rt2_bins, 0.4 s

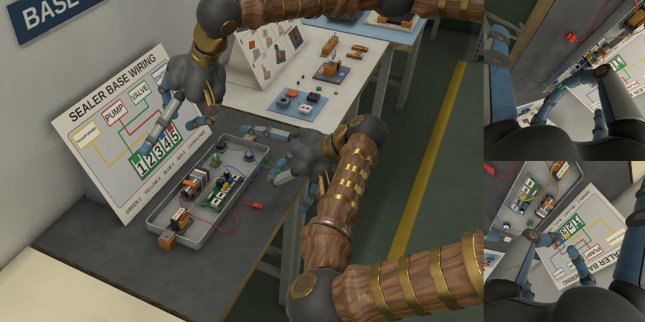R 869 28 246, 37 0 -93, 93 2 37, 23, tips 0 -22 179, 146 0 158, 0 21 179, -146 0 157. L 691 -89 74, 74 -2 -67, 3 100 0, 12, tips 0 17 162, 126 0 172, 0 -15 162, -127 0 172. Base. Camera 321 750 873, 37 -67 -64, -88 -48 -1

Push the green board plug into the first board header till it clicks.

0 128 128 128 128 128 128 225 128 128 128 128 128 128 128 128 128 128 128 128 131 141 177 125 64 131 255 128 126 127 123 128 130 128 130 126 134 128 130 128 128 128
